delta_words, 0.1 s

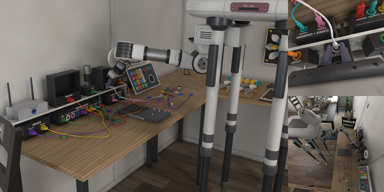R -215 526 1882, -47 82 32, -56 0 -83, 23. Base. Camera 665, 0 30 95, 100 -1 0

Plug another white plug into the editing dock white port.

R right 10 up 18 near 7 B500500500
